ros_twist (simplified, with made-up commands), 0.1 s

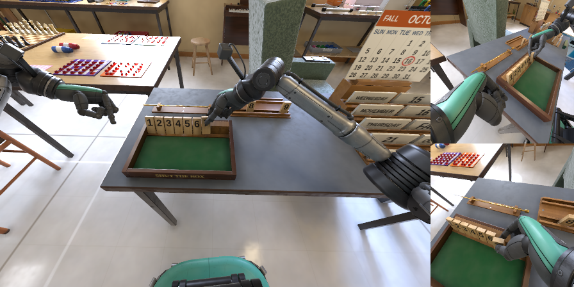R 574 -21 74, -25 62 -74, 94 -1 -34, 1, tips 15 34 124, 16 56 126, 6 45 62, -10 42 56, -22 41 51. L 573 272 84, -53 -48 -70, -75 65 13, 0, tips 21 -44 81, 18 -48 125, 6 -43 74, -10 -40 66, -22 -39 60. Base. Head -5 33. Camera 220 -8 387, 63 -7 -77, -8 -100 3

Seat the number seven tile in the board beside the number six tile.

right_twist: {linear: {x: 0.006, y: 0.002, z: -0.023}, angular: {x: 0.04, y: -0.05, z: 0.04}}
right_gripper: {position: 0.000}
right_thumb: {thumb_x: 0.000, thumb_y: 0.000, thumb_z: 0.000}
right_index: {index_x: 0.000, index_y: 0.000, index_z: 0.000}
right_middle: {middle_x: 0.000, middle_y: 0.000, middle_z: 0.000}
right_ring: {ring_x: 0.000, ring_y: 0.000, ring_z: 0.000}
right_little: {little_x: 0.000, little_y: 0.000, little_z: 0.000}
left_twist: {linear: {x: 0.000, y: 0.000, z: 0.000}, angular: {x: 0.00, y: 0.00, z: 0.00}}
left_gripper: {position: 0.000}
left_thumb: {thumb_x: 0.000, thumb_y: 0.000, thumb_z: 0.000}
left_index: {index_x: 0.000, index_y: 0.000, index_z: 0.000}
left_middle: {middle_x: 0.000, middle_y: 0.000, middle_z: 0.000}
left_ring: {ring_x: 0.000, ring_y: 0.000, ring_z: 0.000}
left_little: {little_x: 0.000, little_y: 0.000, little_z: 0.000}
cmd_vel: {linear: {x: 0.000, y: 0.000}, angular: {z: 0.00}}
head: {pan: 0.00, tilt: 0.00}
